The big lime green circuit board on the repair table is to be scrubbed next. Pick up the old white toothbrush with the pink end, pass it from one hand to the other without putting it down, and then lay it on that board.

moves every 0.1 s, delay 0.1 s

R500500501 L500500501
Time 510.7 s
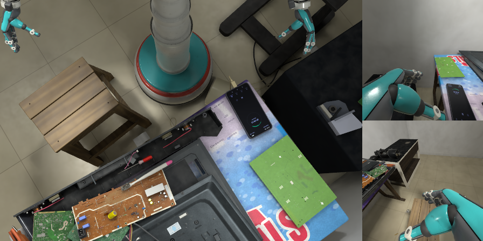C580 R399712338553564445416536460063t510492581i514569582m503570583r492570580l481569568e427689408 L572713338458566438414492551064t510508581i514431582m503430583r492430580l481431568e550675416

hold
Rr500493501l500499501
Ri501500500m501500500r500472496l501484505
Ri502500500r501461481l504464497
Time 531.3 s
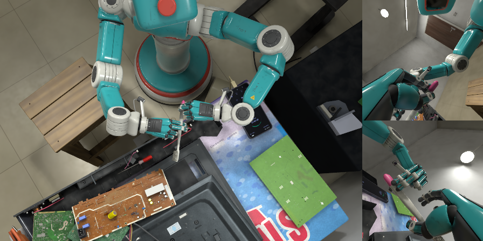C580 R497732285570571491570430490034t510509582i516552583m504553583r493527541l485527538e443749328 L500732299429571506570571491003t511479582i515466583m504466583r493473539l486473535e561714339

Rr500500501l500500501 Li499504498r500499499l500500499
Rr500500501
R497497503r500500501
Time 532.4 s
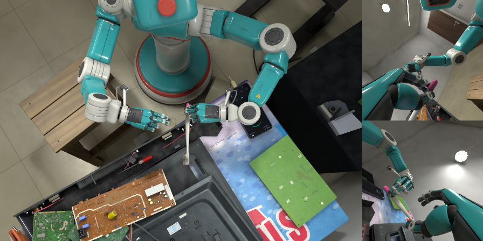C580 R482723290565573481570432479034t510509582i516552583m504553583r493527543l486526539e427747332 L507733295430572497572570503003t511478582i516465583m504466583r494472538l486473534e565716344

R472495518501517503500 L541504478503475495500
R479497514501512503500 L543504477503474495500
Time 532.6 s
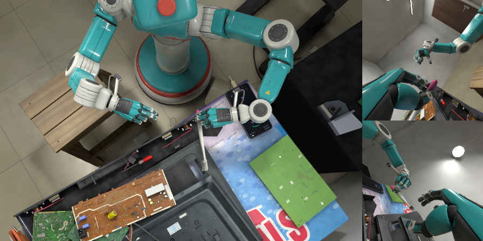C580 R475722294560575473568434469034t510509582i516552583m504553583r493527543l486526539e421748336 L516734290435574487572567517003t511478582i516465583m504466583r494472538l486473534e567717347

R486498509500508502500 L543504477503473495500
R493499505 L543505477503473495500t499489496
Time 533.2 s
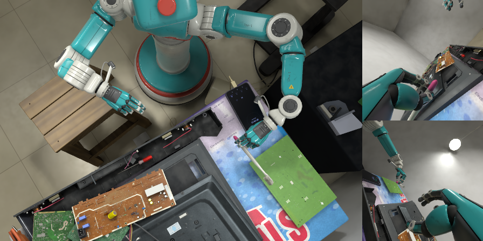C580 R470721297555577468567436462034t510509582i516552583m504553583r493527543l486526539e417748338 L544739274457582462557557559003t511478582i516465583m504465584r494472538l486473534e568717349

L539521478502478496500
L537523479502480496500
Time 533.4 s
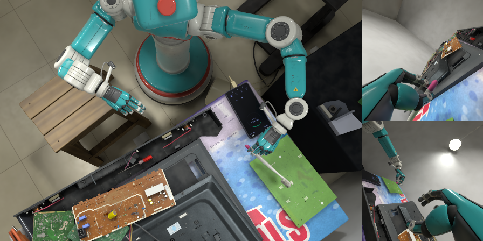C580 R470721297556577468567436462034t510509582i516552583m504553583r493527543l486526539e417748338 L553743269467584457548554569003t510478582i516465583m504465584r494472538l486473534e567718346

L533523481502482496500
R499500501 L525521486502486497500
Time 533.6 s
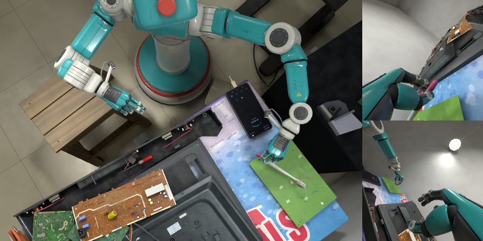C580 R470721297555577468567436462034t510509582i516552583m504553583r493527543l486526539e417748338 L561748264475585454539552576003t510478582i516465583m504465584r494472538l486473534e567721343

L516520492501491498500
L508518497
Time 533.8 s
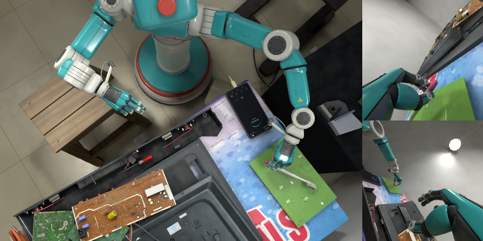C580 R470721297555577468567436462034t510509582i516552583m504553583r493527543l486526539e417748338 L567753261481586454532550580003t510478582i516465583m504465584r494472538l486473534e566723341

L502515500500498499500
L499511502
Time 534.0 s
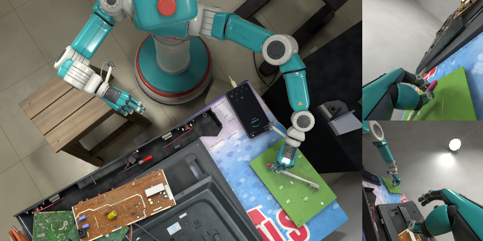C580 R470721297556577468567436462034t510509582i516552583m504553583r493527543l486526539e417748338 L568757260482587453531550581003t510478582i516465583m504465584r494472538l486473534e567725340

L498506503
L499502503t501490497m499506496
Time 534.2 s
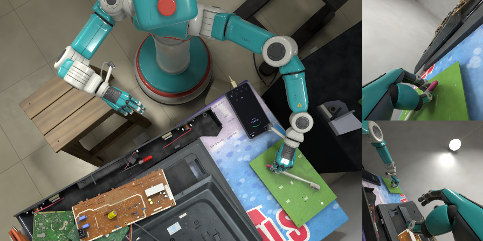C580 R470721297556577468567436462034t510509582i516552583m504553583r493527543l486526539e417748338 L568759260483587453531550581003t510477582i516465583m504465584r494472538l486473534e567726340

hold
hold
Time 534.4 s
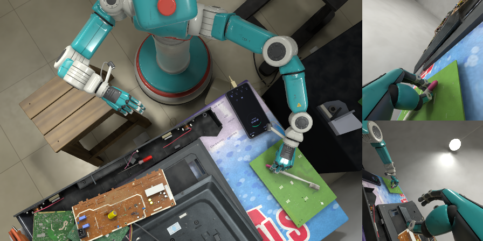C580 R470721297556577468567436462034t510509582i516552583m504553583r493527543l486526539e417748338 L568759260483587453531550581003t510477582i516465584m504464584r494472538l486473534e567726340

hold
hold
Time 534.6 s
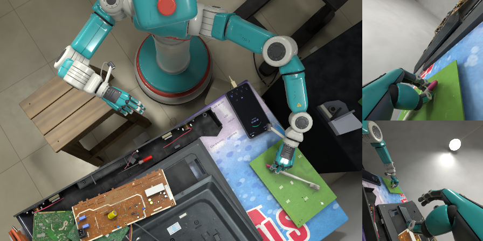C580 R470721297556577468567436462034t510509582i516552583m504553583r493527543l486526539e417748338 L568759260483587453531550581003t510476582i516464584m504464583r494472538l486473534e567726340

R500499500
hold
R499499501
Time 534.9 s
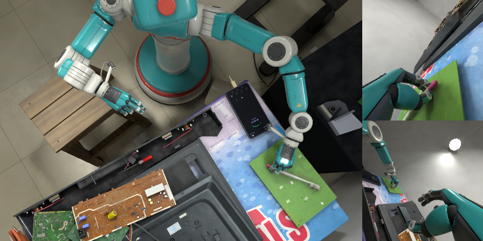C580 R470721297556577468567436462034t510509582i516552583m504553583r493527543l486526539e418748338 L568759260483587453531550581003t510476582i517464584m503464583r494472538l486473534e567726340

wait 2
Lt501494498i499505498m500506497
Lt500498499i500502499m500502499
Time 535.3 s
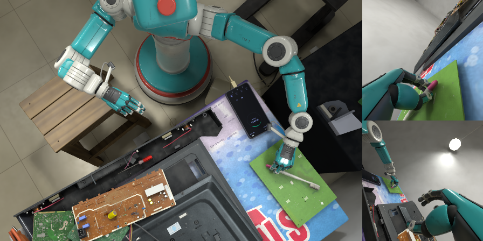C580 R470721297556577468567436462034t510509582i516552583m504553583r493527543l486526539e418748338 L568759260483587453531550581003t510476582i517464584m504464583r494472538l486473534e567726340

Lt500501500i500499500m500499500
Lt500503500i500497500m500497500
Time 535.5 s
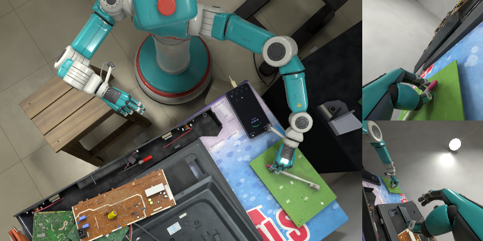C580 R470721297556577468567436462034t510509582i516552583m504553583r493527543l486526539e418748338 L568760260483587453531550581004t510477581i517463584m504463584r494472538l486473534e567726340

Lt500506501i499495500m499495500
Lt500516501i500484499m499486499r500500501l500501502
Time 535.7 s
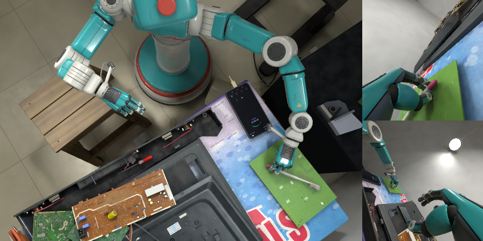C580 R470721297556577468567436462034t510509582i516552583m504553583r493527543l486526539e418748338 L568760260483587453531550581007t510477581i517461584m503460584r494472538l486473534e567726340

Lt500519501i499487499m500488499l500501504
Lt500522500i499492499m501493499r500501504
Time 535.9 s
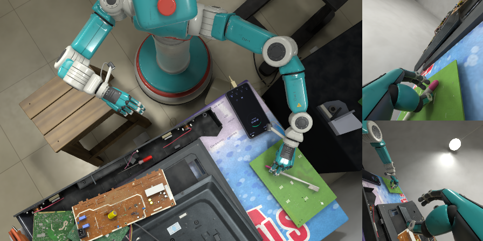C580 R470721297556577468567436462034t510509582i516552583m504553583r493527543l486526539e418748338 L568759260483587453531550581019t510479581i517450583m503451583r494472539l486474536e567726340

L499500502t500522500
Lt500523500i499501500r500501503
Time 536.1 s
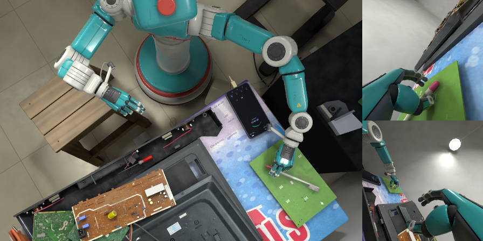C580 R470721297556577468567436462034t510509582i516552583m504553583r493527543l486526539e417748338 L568759260483587453531550581024t510483580i516449583m504449583r494473542l486474538e567726340

Lt500522500i500501500l500500501
Lt500522500r500500501
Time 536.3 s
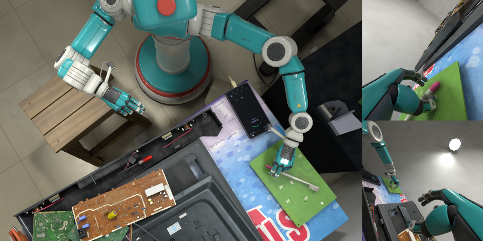C580 R470721297556577468567436462034t510509582i516552583m504553583r493527543l486526539e418748338 L568759260483587453531550581026t510486580i515449583m504450583r494474543l486474538e567726340

L500501503t500522500r500500501
L500501502t500522499l501500501
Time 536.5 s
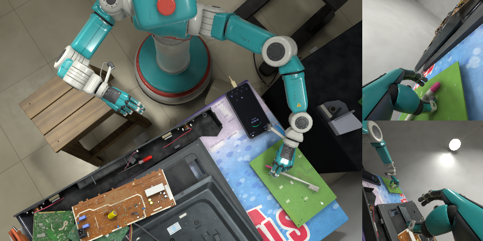C580 R470721297556577468567436462034t510509582i516552583m504553583r493527543l486526539e418748338 L568758260483587453531550581028t511487581i516450583m504450583r494474543l485474539e567726340

L500500502t500522499
L500498504
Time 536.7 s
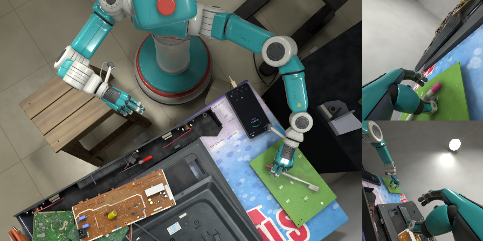C580 R470721297556577468567436462034t510509582i516552583m504553583r493527543l486526539e418748338 L568758260483587453531550581030t511490581i516450583m504450583r494474544l486474539e567726340

L500494506t499517499
L502488508499500500500t499513498
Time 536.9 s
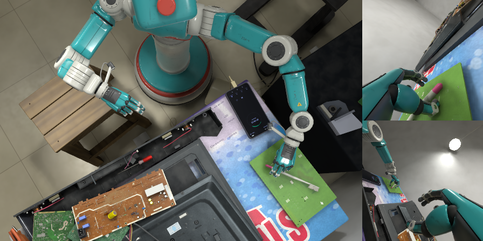C580 R470721297556577468567436462034t510509582i516552583m504553583r493527543l486526539e418748338 L568757260483587453531550581038t511497581i516450583m504450583r494474544l486474540e567725340

L503481511498500501500t499506498
L504473517497501502500t500492501
